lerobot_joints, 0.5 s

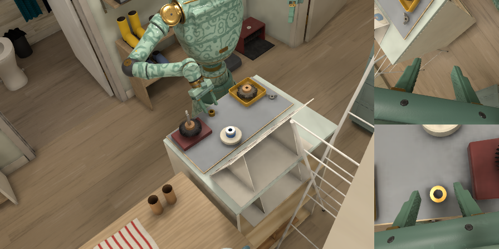R joints 43 68 -47 126 75 -83 -113, 469 -302 965, 50 9 -86, 18 -98 0, 56. L joints 97 76 -70 133 -107 90 -107, 396 237 1145, 33 -38 -87, -56 66 -50, 52. Torso joints 352. Base. Camera 1413 -801 2113, -61 23 -76, 52 84 -15
{"right_j1.pos": 42.8, "right_j2.pos": 68.1, "right_j3.pos": -46.6, "right_j4.pos": 125.7, "right_j5.pos": 75.2, "right_j6.pos": -83.4, "right_j7.pos": -113.5, "right_grip.pos": 51, "left_j1.pos": 97.0, "left_j2.pos": 76.0, "left_j3.pos": -69.7, "left_j4.pos": 132.9, "left_j5.pos": -106.8, "left_j6.pos": 90.0, "left_j7.pos": -107.4, "left_grip.pos": 47, "t1.pos": 351.8, "forward.pos": 0.0, "left.pos": 0.0, "turn_left.pos": 0.0}

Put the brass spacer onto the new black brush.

{"right_j1.pos": 41.2, "right_j2.pos": 67.4, "right_j3.pos": -47.3, "right_j4.pos": 124.9, "right_j5.pos": 72.4, "right_j6.pos": -81.5, "right_j7.pos": -113.8, "right_grip.pos": 51, "left_j1.pos": 97.0, "left_j2.pos": 76.0, "left_j3.pos": -69.7, "left_j4.pos": 132.9, "left_j5.pos": -106.7, "left_j6.pos": 89.9, "left_j7.pos": -107.4, "left_grip.pos": 47, "t1.pos": 351.9, "forward.pos": 0.0, "left.pos": 0.1, "turn_left.pos": 0.0}
